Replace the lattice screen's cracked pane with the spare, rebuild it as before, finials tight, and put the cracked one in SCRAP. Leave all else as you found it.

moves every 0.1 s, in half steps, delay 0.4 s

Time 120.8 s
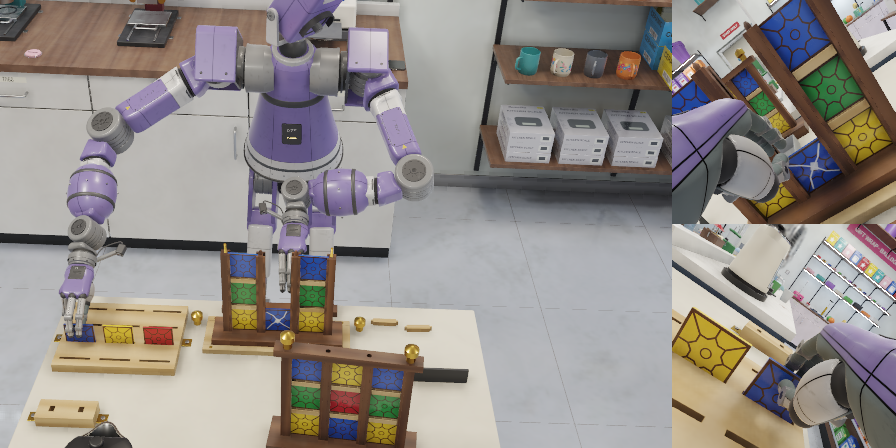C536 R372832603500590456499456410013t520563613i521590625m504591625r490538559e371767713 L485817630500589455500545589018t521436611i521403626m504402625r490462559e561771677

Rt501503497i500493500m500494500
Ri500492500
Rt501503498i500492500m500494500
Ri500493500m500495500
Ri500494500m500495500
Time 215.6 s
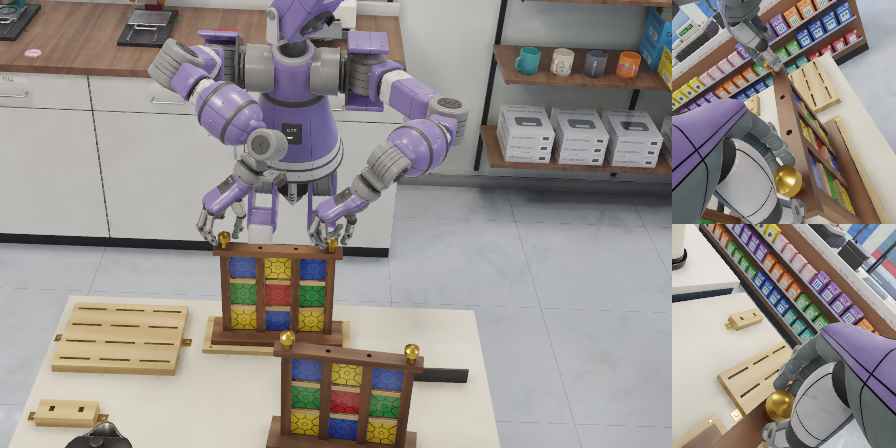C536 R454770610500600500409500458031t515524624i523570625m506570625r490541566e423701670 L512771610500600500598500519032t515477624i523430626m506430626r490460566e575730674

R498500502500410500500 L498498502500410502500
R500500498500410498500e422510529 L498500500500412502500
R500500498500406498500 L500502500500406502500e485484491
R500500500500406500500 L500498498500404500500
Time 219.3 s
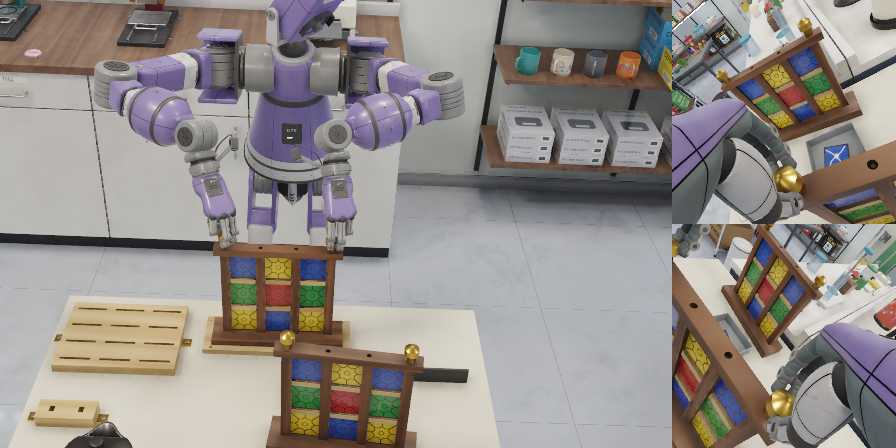C536 R453770610500600500536500407020t514530624i524565625m506565625r490541560e386719681 L512771611500600501488500599020t516471624i523435625m506436624r490460560e573714675

R502498498500590502500e582482465 L500498498500590502500
R500498498500594500500t504521493r499501499 L500498498500592500500e476560475
R500498498500598500500e588494470 L500498500498598500500m500510496r500499499
R500498500502570502500 L500500502500572502500
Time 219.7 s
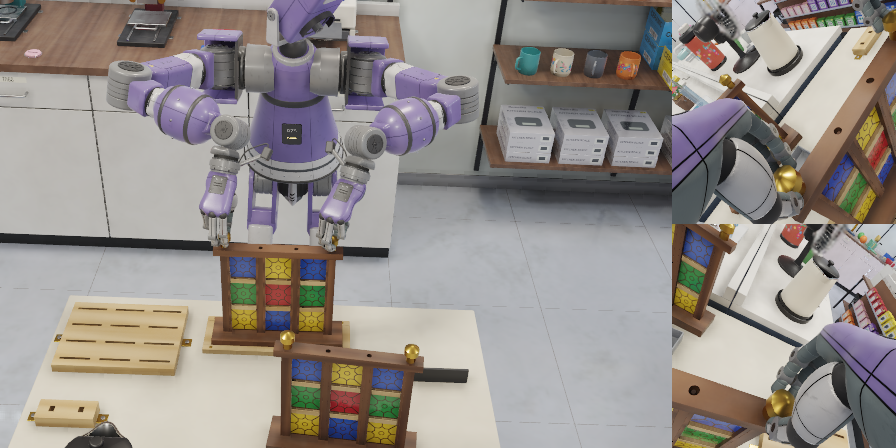C536 R454770610500600500469500405020t514529624i524565625m506564625r490541558e397716675 L512771611501600501553499584020t515471624i523435625m506436625r490459557e581720680

R500498500502530502500 L500498502500530500500
hold
hold
hold
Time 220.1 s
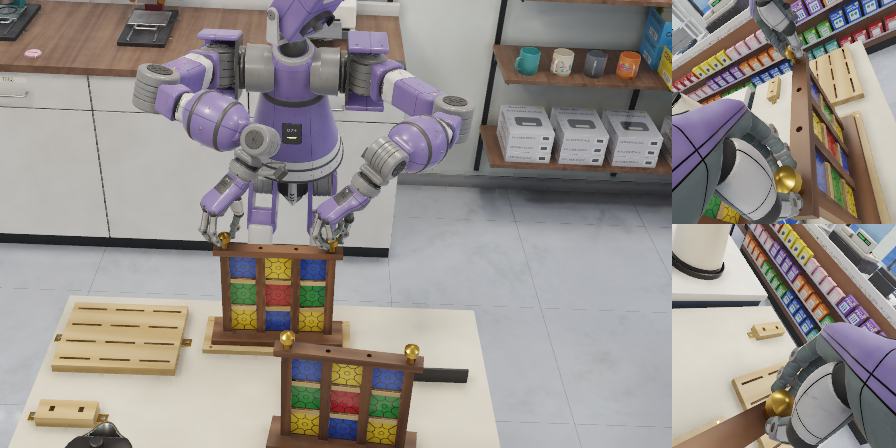C536 R454770610501600499414500448020t515529624i524565625m506564625r490542556e414714668 L512771610500600500596500529020t515470624i523435625m506435625r490458556e577730675

R500498498500496502500t504519494m499492496r500501500 L500498502500496500500t502482494i499510497
R498498498500494500500t502509498i499496499m500497499 L500500502500492500500t501492498i500505499m500504498
R498498500500494500500t500499500i500501500m501500500r500499500 L500500502500492498500t501500500i500499500m500499500
R498498500500486500500t500499500m501501500r500499500e492488504 L500500500500486498500t500501500
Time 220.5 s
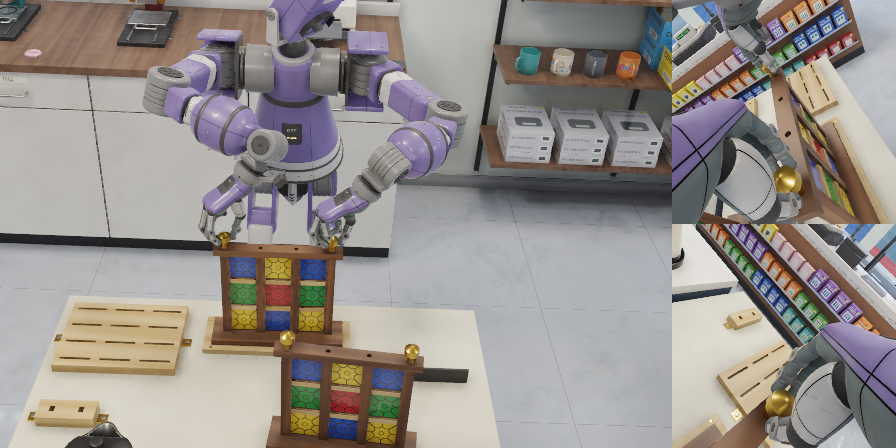C536 R454770610500600500408500460020t515529624i524565625m506564625r489542556e418715666 L512771610500600500599500516020t514470624i523435625m506435625r490457556e574731673

R500498498502456500500t500499500i500502500m500502500 L500500500500456498500t500501500i499498500m500499500
R500500500502424500500t500499500i500503500m500503500 L502500500500422500500t500502500i500498500m500498500
R498500502500410500500t500498500i500503500m500503500 L500498502498410500500t501503500i500497500m500497500
R498498502500406500500t500498499e420502535 L498498502498408500500
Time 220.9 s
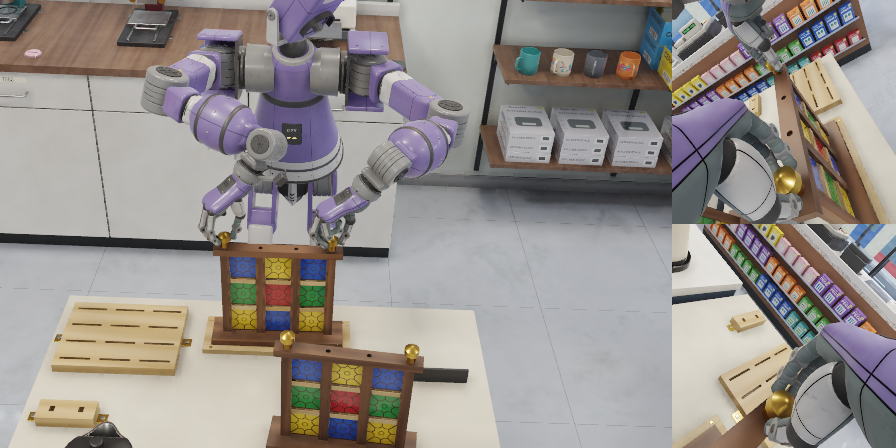C536 R454770610500600499410500456023t515527624i524566625m506565625r489542556e417714667 L512771611500600500598500521023t514472624i524434625m506434625r490457556e575731674

R500498500500408500500r500500501 L498500500500408502500m500499500r500500501e502480504
R500500498500404500500t500499500m500501500r500499505 L500500498500404502500r500502505e485494489
R500502498500402500500 L498500498500402502500t500501500r500501505
R498500500500404498500i500501500r501499506 L498498498500404500500m500499500r500501505
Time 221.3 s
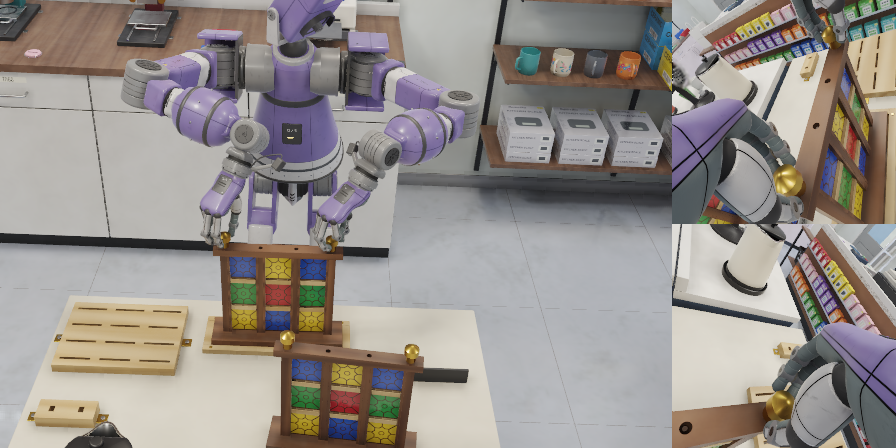C536 R454770610500600500449500414028t515525624i524569625m507568625r489542556e405713671 L512770611501600500571499571028t514475624i524431625m506431625r490457556e582727679

R498500500502410498500r501499505 L500500500500410500500r500501505
R498498498500414498500r500499504 L500500500500412500500r500501505e438484464
R500500498500414498500 L500500498500412500500e428476464
R500500498500414500500r500500501e513542483 L500500498502412498500
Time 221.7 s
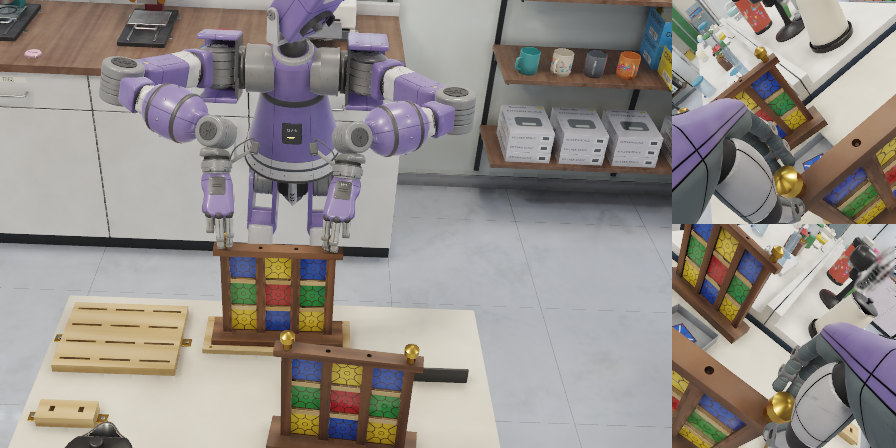C536 R454770610499600500519500402030t515524624i524569625m507569625r489541561e390716679 L512771611500600500506500600030t514476624i524430625m506431625r490459560e579724677

R500498498500406500500e532560468 L500502500502406500500e414482469
R500502500500404500500r500500501 L498504502502404500500e410468476
R500502500500438498500 L500498500502440498500
L500496500500480498500
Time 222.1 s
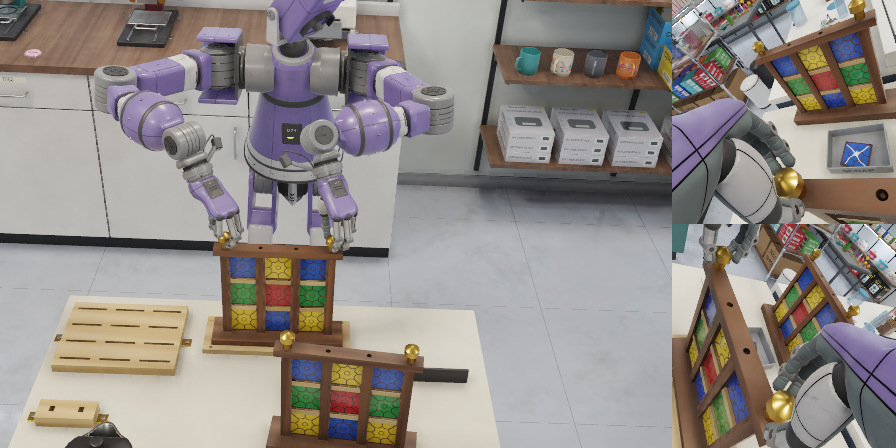C536 R454770610500600500575500434031t515524624i524570625m507569625r490540565e386722681 L512770610499600499443500582031t514476624i524430625m506430625r490460566e566721670

hold
R502500502 L500500502500500500500
hold
hold
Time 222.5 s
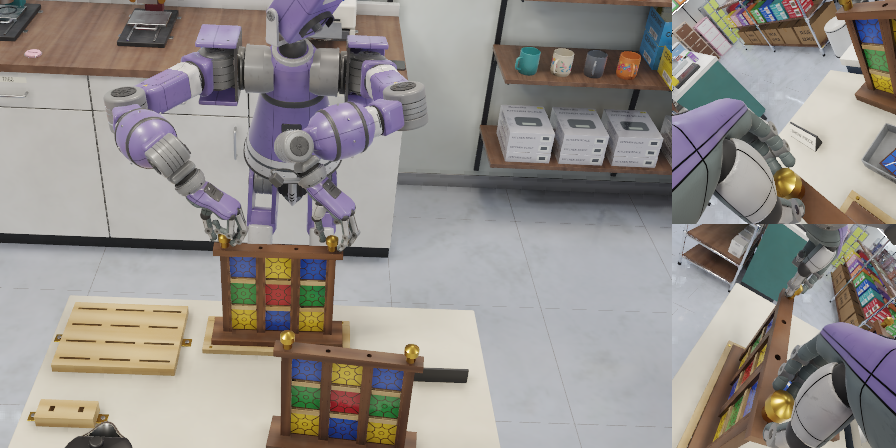C536 R453770610501600500598499482031t515524624i524570625m507569625r490540566e393731675 L512770610500600500409500541031t514476624i524430625m506430625r490460566e550716665

hold
hold
R498500502
hold
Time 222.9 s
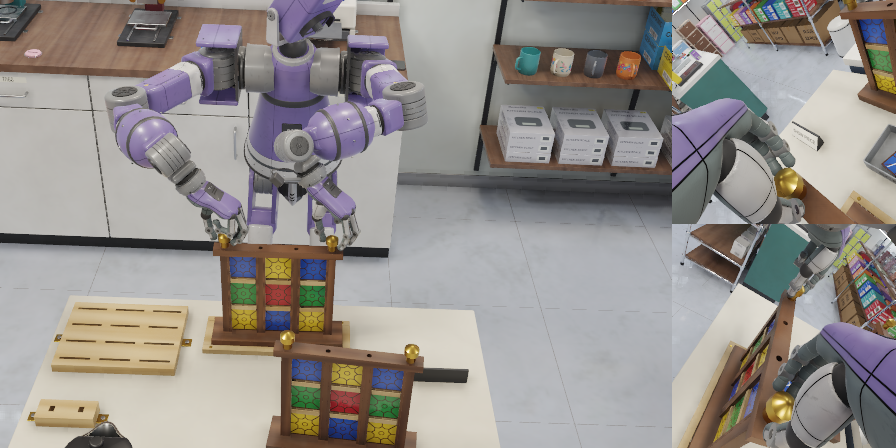C536 R454770610500600500598500482031t515524624i524570625m507569625r490540566e394731675 L512770610500600500409500541031t514476624i524430625m506430625r490460566e549716665

R500500500
hold
hold
R500500500500502502500t500505500i500495500m500495500 L500500500500504500500t501495500i500505500m500505500e502488504
R500500500500506502500t500510500i500490500m500489500 L500500500500506500500t501489500i500511500m500511500e502482506
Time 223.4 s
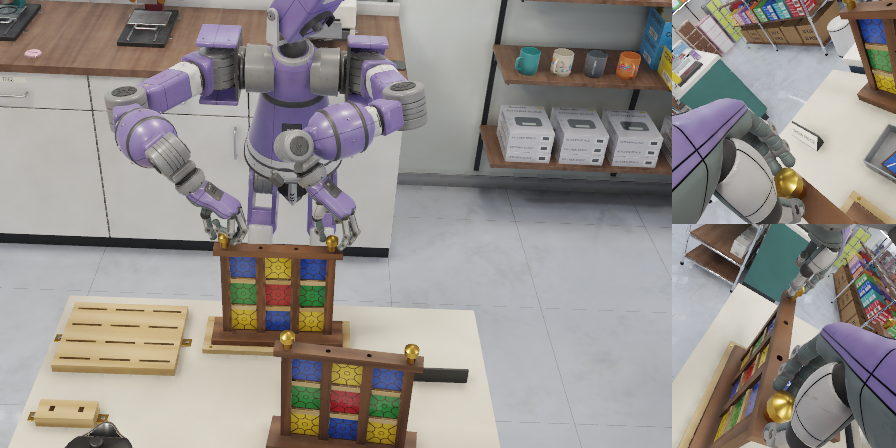C536 R454770610500600500598500482031t515524624i524570625m507569625r490540566e393731675 L512770610500600500409500541031t514476624i524430625m506430625r490460566e549716665

R500500500500506500500t500508500i500492500m500493500 L500500500500506500500t501497500i500501500m500501500e500484504
R500500500500512500500t501504499i499500500m499499499r500500499 L500500500500512500500t501492498i499501499m500501499r500500498e508488505
R498502500500544500500t502512496i499499498m499496496r500500497 L500500500500544500500t502483494i499504497m499504496r500500497
R498502500500578500500t503518494i499495498m499493496 L502500498500578500500t501480493i499509497m499508496
R500500502500590500500t502513496i499494498m500493497r500500497 L502500500500590500500r500500497
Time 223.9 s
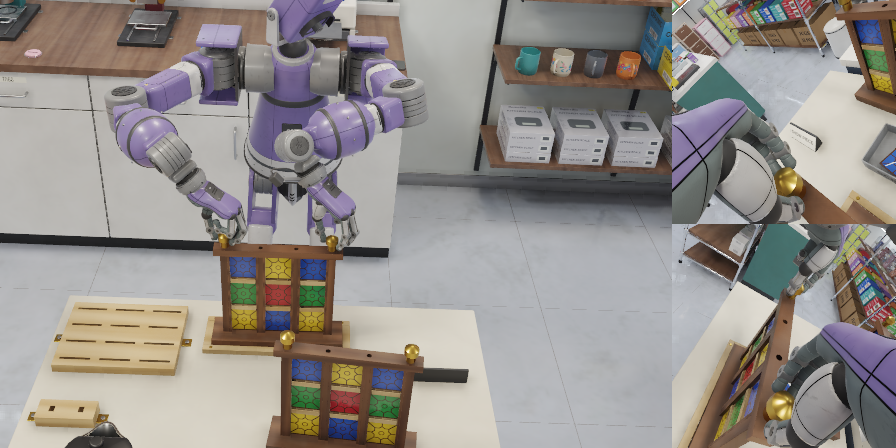C536 R454770610500600500598500480023t514527624i524565625m507566626r490540566e393731675 L512770611500600500410500543024t515473624i524435626m506435625r490460566e550714665

R502500500500592500500t502513496i499492498m500491497r500500497 L504498500500592500500t500480494i499511498m500509498r500500497
R502500500500592500500t502516495i498491497m500490496 L504498498500592500500
R500500500500594500500t502518494r500500497e511490491 L502498498500594502500i498510497r500500497e573514540
R500498498498600500500r500501497 L502500500500598502500m500508497
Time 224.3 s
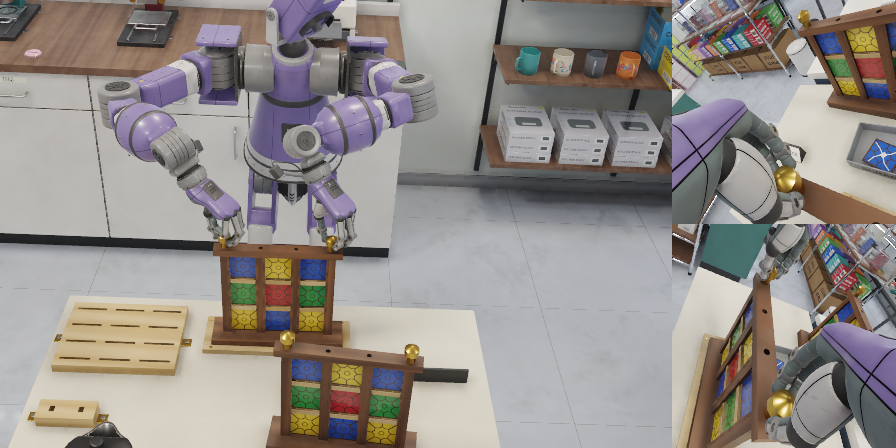C536 R453770610499600500586501450021t515530624i524566625m506566625r490540564e388729679 L511771610500600500429500570021t516471624i524435625m506435624r490460563e557713668

R500498498498598500500 L502500500500596500500
R500498498498592500500r500501498 L502498500500592500500t499480493r500499498
R498498498500590500500e564482464 L502500498500590502500
R498498498500590500500t501515495i499493498m500492497r500501498e572474465 L502500498500590502500
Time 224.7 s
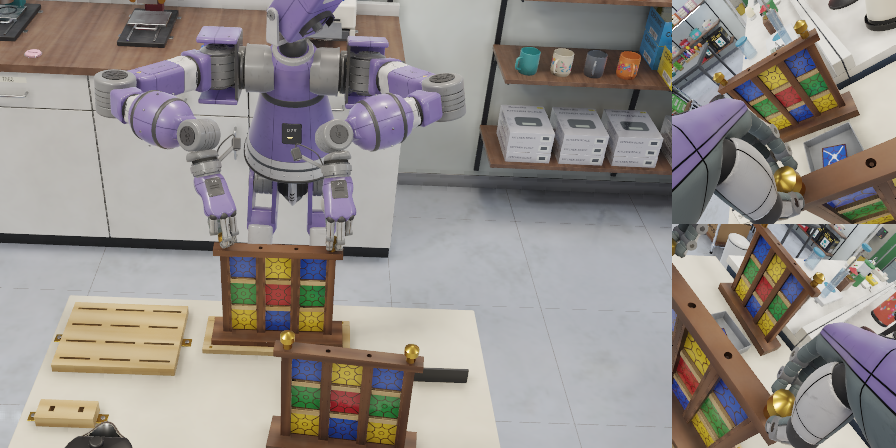C536 R454770611499600501533501406021t515530623i523565625m506566625r490540561e386725680 L512771611500600501491499600020t516471624i524436625m506436625r490459560e574715675

R498498498500588500500t501516495 L502498498498588502500m500509496r500499499e491544487
R498500500500594500500t501514496m500493498r500501499e582482471 L502498498500594500500e472556472
R498500500500592500500t500513497i499495499m499494498r500501499e585468477 L500500500500592500500
R498498500500556502500t501515495i499494498m499493497 L500498500500558502500
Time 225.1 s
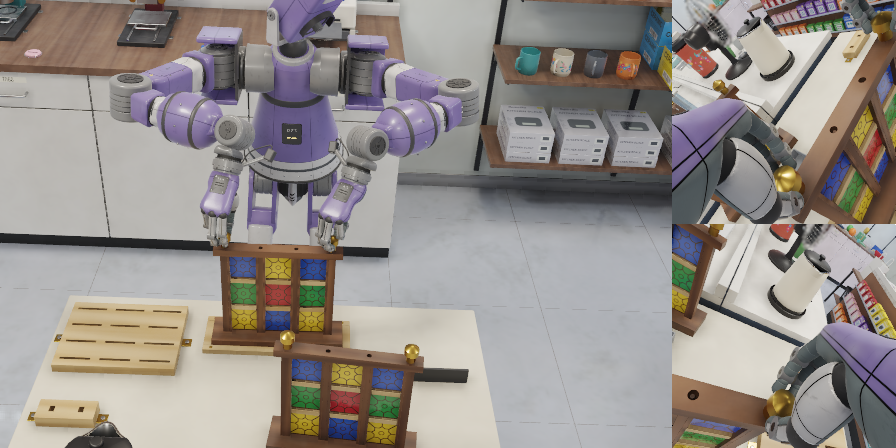C536 R454770611500600500463500407021t515530624i523565625m506565625r490541558e398722673 L512771611501600501559499581020t516470624i523435625m506435625r490459557e582721680

R498498502500520502500t501518494i499493498m500492497
Rt502519494i499492498 L500498500500504500500
Rt502521493i499490497m500489496 Lt498481494r500499499
hold
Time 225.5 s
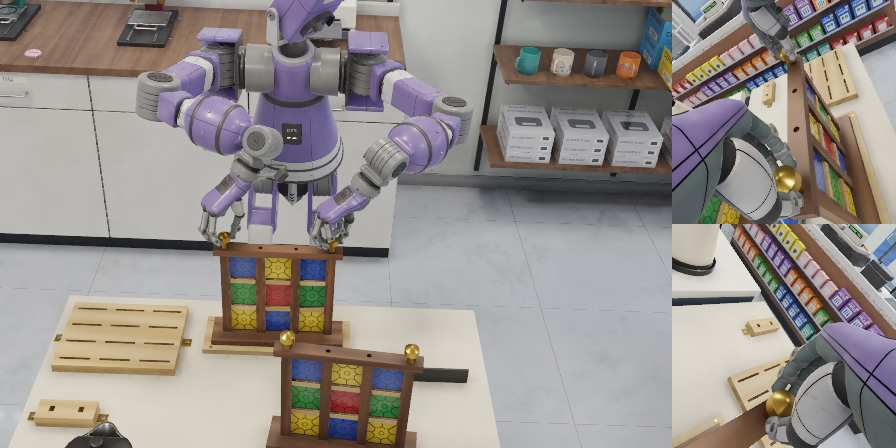C536 R454770610501600500412501452021t515529624i524565625m506565625r490543556e415717667 L512771611501600500596500526020t516470624i524435625m506435625r490458556e576730675

hold
R500498500500496500500t501516495i498493498m499492497e498488504 L500498502502496500500t499486496i499508498m500508497
R500498500500492500500t500505499i499498500m500498499e496482506 L500500502502494500500t500495498i500503499m500503499
R500500500498492500500t500499500i500501500m500501500e494484506 L500500500500494500500t501500500i500499500m500499500
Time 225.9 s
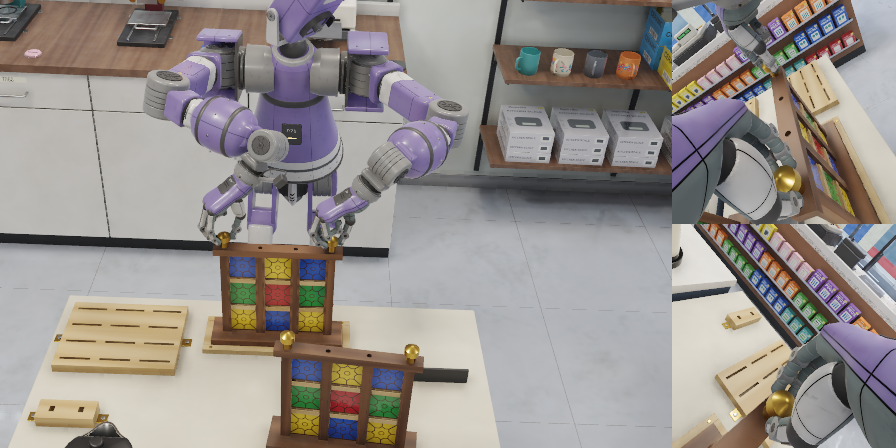C536 R454770610500600500408500460021t515529624i524565625m507565625r490543556e417716666 L512771610500600500599500517020t515470624i524435625m506435625r490457556e575731673

R498500500500486498500t500499500i501501500m501501500e488486507 L500500500500486500500t501501500i500498500m500499500
R500500500500454498500t500499500i500502500m500502500 L502500500500456498500t501501500i500498500m500498500
R500500500500422500500t500499500i500502500m500503500 L502500500500424498500t500502500i500498500m500498500
R500500502500410500500t500499500 L498498502500410500500i499498500m500498500
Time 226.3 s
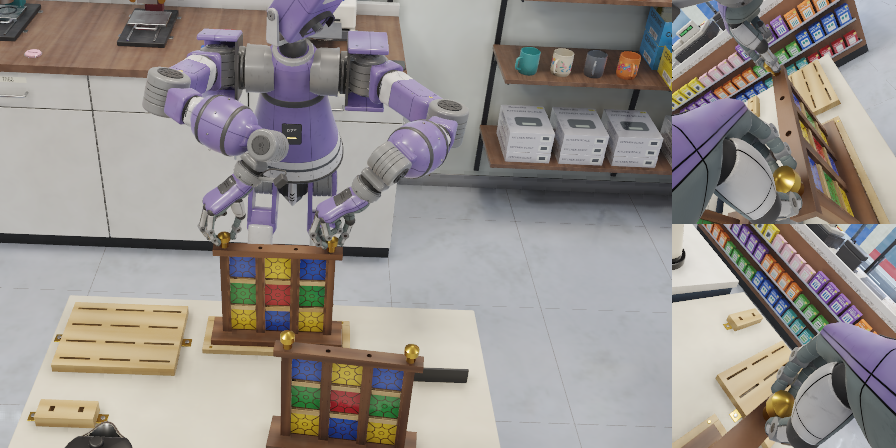C536 R454770610499600500409500458021t515529624i524565625m506565625r490543556e418714666 L512771610500600500598500519021t514470624i524435625m506434625r490457555e575731674

R500500502500408500500m500501500 L498498502498408502500t500502500
R500500500500408500500t500499500m500501500r500499502 L498500500500408502500m500501500
R500500500500406498500i500501500r500499505 L500500500500406502500t500502500m500501500r500501503e485486489
R500500500500402498500t500499500i500502500r500497506 L500500498500404500500i500501500
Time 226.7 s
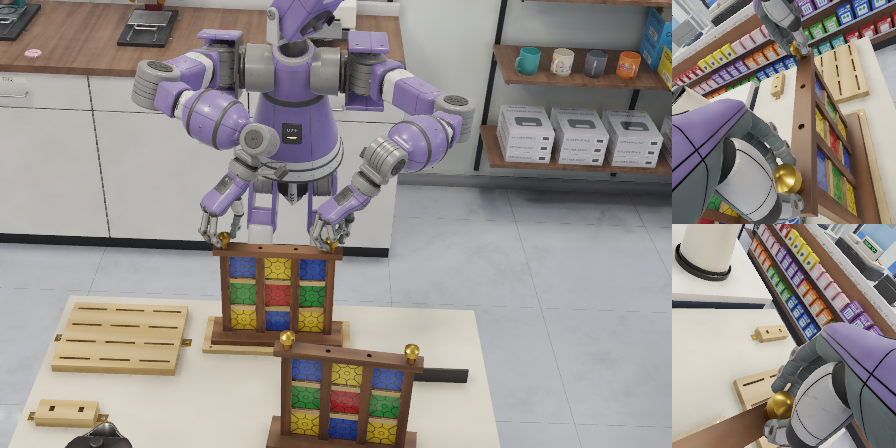C536 R454770610500600500428500431026t515526624i524567625m506567625r490543556e409712670 L512771610501600500587499550026t515472624i524431625m506431625r490457555e580729677

R500500500500404500500t500499500r500498506e454520529 L500498498500404500500r500502504
R500498498500406498500r500499505 L498498498500406500500r500501503
R498498498500410498500r500500504 L498500500500408500500t500501500m500499500r500501504
R498500498500412498500t500499500 L500502500500408500500r500501505e426480463
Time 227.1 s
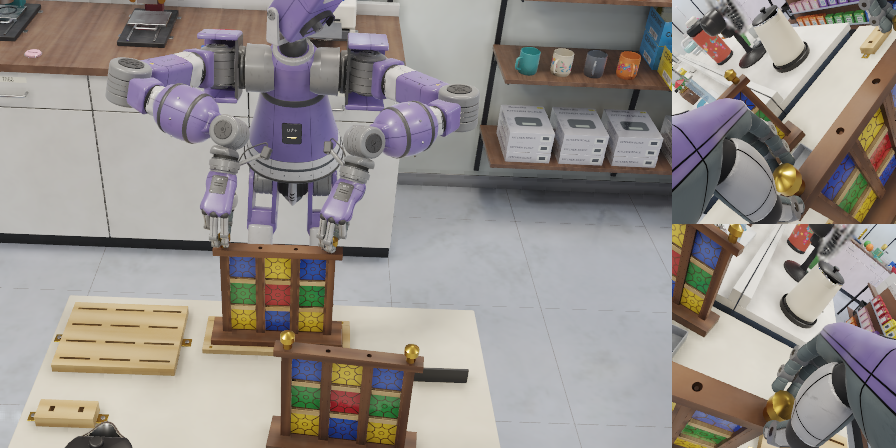C536 R454770610499600500491500400028t515525624i524568625m506569625r490542558e393716677 L512771611500600501533499594028t515474624i523430625m506431625r490457556e581724679

R502500498500412498500e513546481 L500500500502410498500
R502500500500404500500e534554468 L500500500502404498500i501499500r500500503e412488467
R500500500500406500500 L498500500502408500500r500500502e412480475
R500502500500444498500 L500500500500446500500
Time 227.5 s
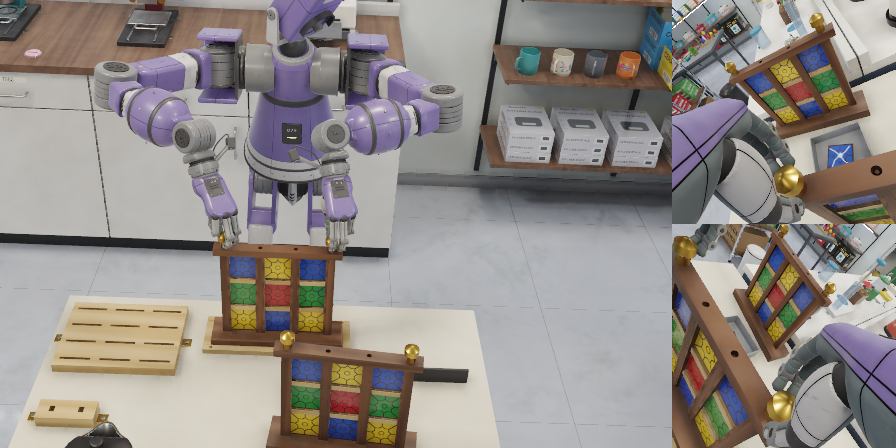C536 R453770611499600500558500419030t515525624i524570625m506569625r490540565e386721682 L512771611499600500464500593029t515475624i523431625m506431625r490459561e569721671

L500500502500480500500
hold
R500498500500500502500
hold
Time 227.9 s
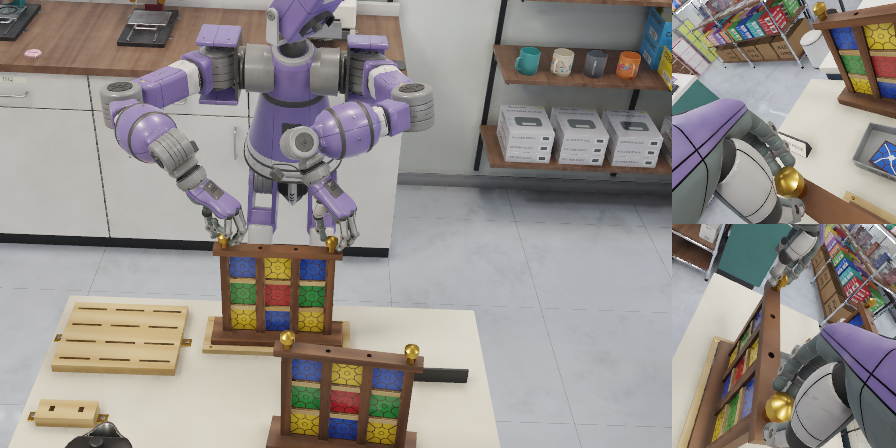C536 R453770610500600500596500474031t515524624i524570625m506569625r490540566e392730676 L512771610500600500413500549030t515476624i524430625m506430625r490459565e552717665

hold
hold
Ri500501500
R500500500498502500500t500505500i500495500m500494500 L500500500500504500500t500495500i500506500m501506500e498488502
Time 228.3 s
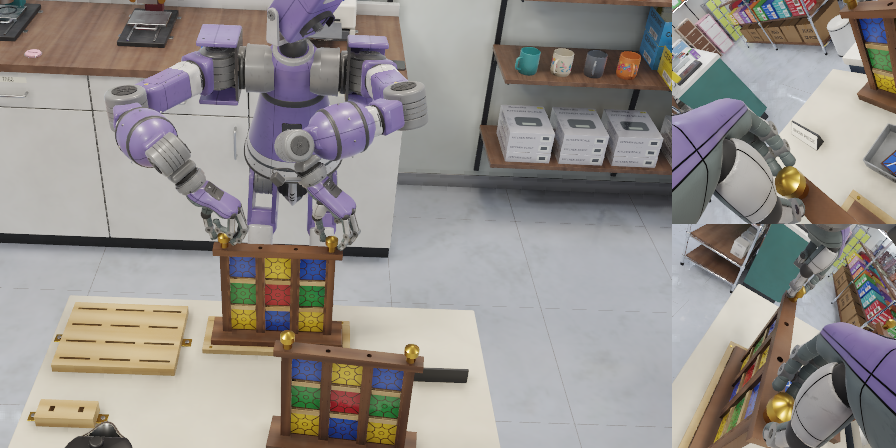C536 R454770611500600500598500482031t515524624i524570625m506569625r490540566e393731675 L512770611500600500409500541031t515476624i524430625m506430625r490460566e550717665

R500500500500506500500t500511500i500489500m500489500 L500500500500506500500t500489500i500511500m501511500e500482504
R500500500500508500500 L500498500500506500500t501498500i499502500m501500500e500484504
R500502500500514500500t501504499i499502500m500500499 L502500500500512500500t501493498i499501499m499500499r500500499e508486505
R500502500500544500500t502513495i498500498m499497496r500501498 L500500498500544500500t502484495i498505498m499503497r500500497
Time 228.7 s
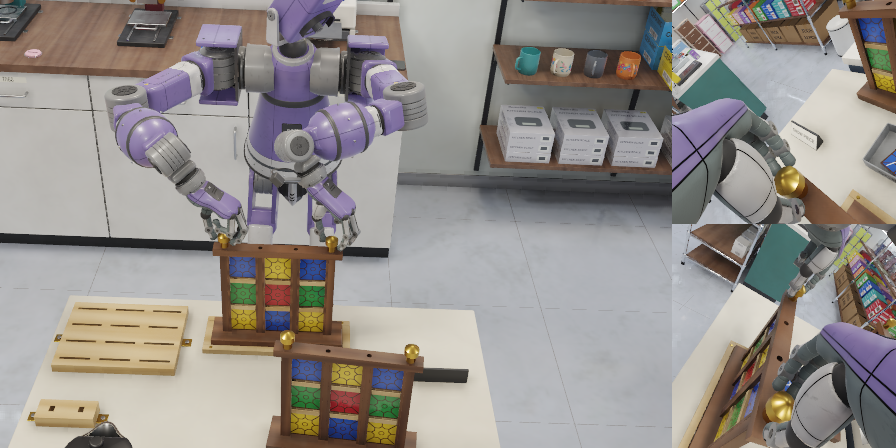C536 R454770610500600500598500482031t515524624i524570625m506569625r490540566e393731675 L512771611500600500409500541030t515476624i524430625m506431625r490460566e550717665

R498502500500576500500t503521492i498496497m499493495r500500497 L500500498500578500500t502479493i499509497m499508496
R500500502500590500500t503517495 L502498500500592500500m500507497r500500497
R504498502500588500500t502516495i499491498m500490497r500500497 L504498502500588500500t501480494i499512497m500509497r500500497
R504498500500588498500r500500497 L502498500500588500500
